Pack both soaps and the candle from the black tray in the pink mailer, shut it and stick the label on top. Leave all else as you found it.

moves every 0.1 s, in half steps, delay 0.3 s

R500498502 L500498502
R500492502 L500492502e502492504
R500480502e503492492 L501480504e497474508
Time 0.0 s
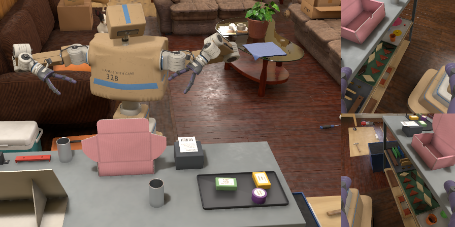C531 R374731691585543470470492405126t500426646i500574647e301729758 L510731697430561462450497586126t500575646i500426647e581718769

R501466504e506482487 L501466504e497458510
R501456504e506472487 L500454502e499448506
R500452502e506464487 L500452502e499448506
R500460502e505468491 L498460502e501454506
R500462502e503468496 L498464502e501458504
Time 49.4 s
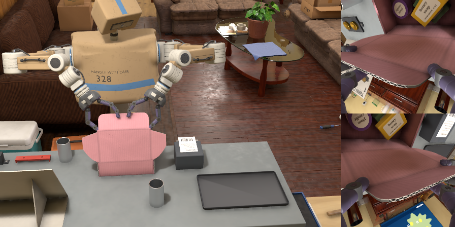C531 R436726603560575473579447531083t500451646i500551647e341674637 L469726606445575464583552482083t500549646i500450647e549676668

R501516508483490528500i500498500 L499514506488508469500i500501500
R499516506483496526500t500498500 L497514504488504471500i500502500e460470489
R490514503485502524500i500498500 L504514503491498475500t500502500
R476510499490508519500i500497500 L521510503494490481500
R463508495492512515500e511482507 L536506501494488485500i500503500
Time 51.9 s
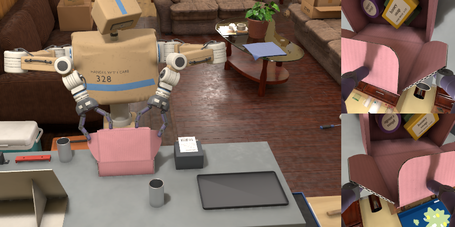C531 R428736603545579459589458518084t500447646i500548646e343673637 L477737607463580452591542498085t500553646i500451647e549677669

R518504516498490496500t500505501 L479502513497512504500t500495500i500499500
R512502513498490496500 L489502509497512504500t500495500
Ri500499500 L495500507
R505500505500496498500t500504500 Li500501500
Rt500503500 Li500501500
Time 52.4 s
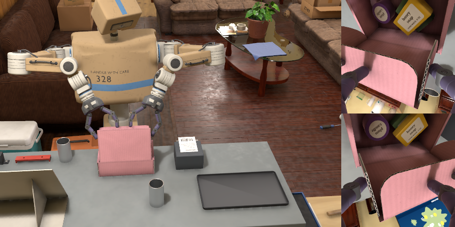C531 R434738607549577460587455520083t500450646i500549647e347674635 L470738610458577453589545494083t500551646i500451647e548678667

hold
hold
R502506514498494498500 L498504514498506502500
R501512524498486496500t500502500 L497512525496512502500
R498518533496482499500 L498518533494518501500
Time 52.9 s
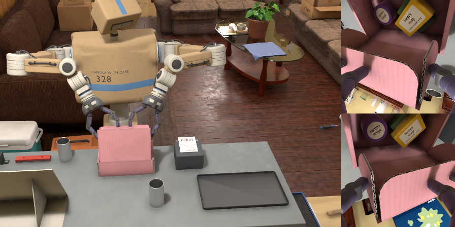C531 R434738608551577461586454522082t500451646i500550647e346675635 L470738611456577453589546493083t500550646i500450647e549679668

R497524537494480501500 L499524536494520497500t500497501
R499528536494480503500t500501500 L498528534495518495500
R498530531493482505500i500498500 L498528531495518495500
R498532529493482507500 L498530529495518491500
R497530525493484509500t500501500i500497500 L497532525495514491500i500502500
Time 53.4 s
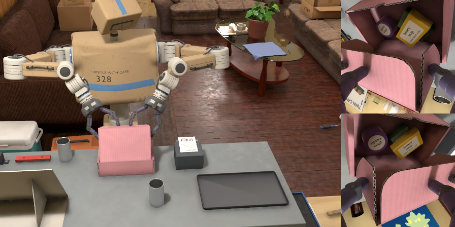C531 R434743615556575465582455535083t500451646i500550647e342679635 L470743618451575456587544479083t500549646i500450647e553683670

R497528521493488511500 L501534522498508500500t500498500
R498524514493492511500 L506534519502502512500
R499516510493494511500 L506528515504494516500e525534523
R495508505499494510500i500496500 L506524513506490515500i500503500
R485486492521480505500e465494512 L503516508504492514500t500499500
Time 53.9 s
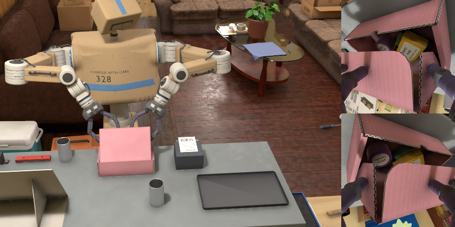C531 R433751621554577467580465550084t500450646i500550646e343683634 L470752624448575459585541467083t500549646i500450647e556689671

R477460477542470497500 L501508504501498510500
R479448464541484475500i500500501 L498502500501500504500
R489456457531510460500t500499500i500502500 L498500500i500505500
R498492452521532471500 Lt500501500
R510526452514544486500 Li500506501
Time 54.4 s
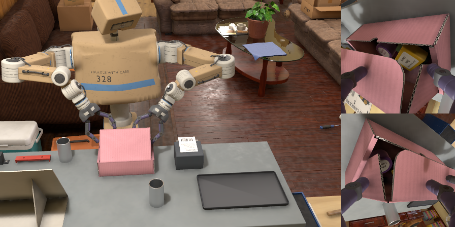C531 R430748619557582490572457555079t500451646i500547646e339682635 L471757627442570459581551472083t500548646i500448646e561696677

R516544468508534497500
R512546486502516502500 Li500506501
R506532497500504498500 Lt500501500
R500514502499498494500 Li500505500
R498506502 Lt500496500i500509500
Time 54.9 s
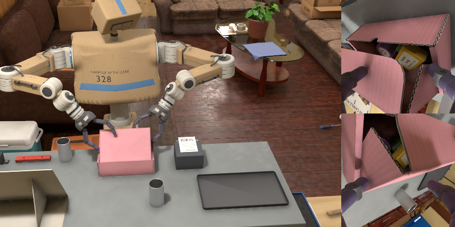C531 R431752608567573485574438528082t500450646i500549646e332692636 L471757627442570459581551472083t500549646i500449647e561696677

Lt500494500i500509500
hold
R501500504 Lt500495500i500510500
Rt500498500
Lt500498500i500507500
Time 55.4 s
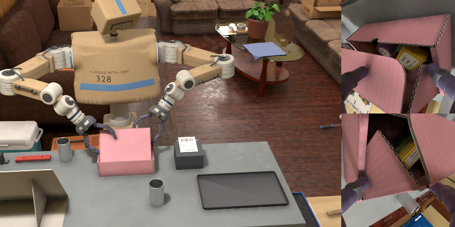C531 R431755607568572485572437528081t500451646i500549646e332696636 L471757627442570459581551472080t500547646i500450646e561696677

Rt500498501 Lt500499500i500505500
Lt500501500i500504500
Rt500497501 L496500501501496494500i500503500
R502502502 L492504497502490486500i500502500
R502504504500496502500 L489508495501486478500t500501500i500501501
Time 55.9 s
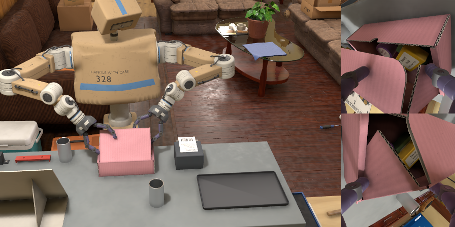C531 R431755607568572485572437528081t500451646i500549646e332696636 L471757627442570459581551472078t500546646i500451646e561696677

R502506504499494506500t500497500 L487510496501486474500
R505508505496490513500 L490510497498490470500
R507510509490486519500e541472487 L492512501494498469500i500502500
R507510511489484524500t500496499 L494512503492504471500
R507512511489486526500t500495499 L497510504493506475500
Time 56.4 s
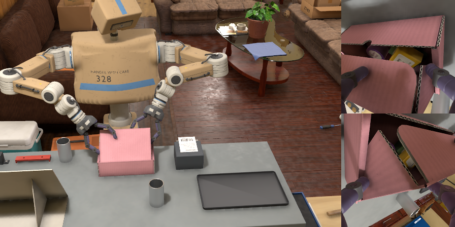C531 R432756608566574486574440531081t500452647i500549646e334695636 L469759626458579455591537480080t500546646i500450647e552691668

R508514513486488530500 L501508504493508479500
R506514513484488532500i500500501 L503504506494512483500
R505508509489490524500t500501500 L505502505495510489500
R501504506494496513500
Rt500503500 Lt500505500i500500501
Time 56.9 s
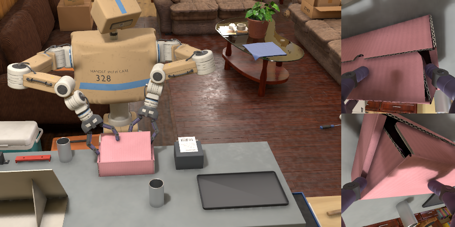C531 R433758609549586484581463546086t500447646i500550646e345687632 L468762627474584451595513472078t500545646i500451646e537683658

Lt500507500i500499500
Ri500498501 Lt500508500
R501502506i500497501 Lt500508500
Lt500509500
R500498502500500500500 L500498502t500509500
Ri500496501
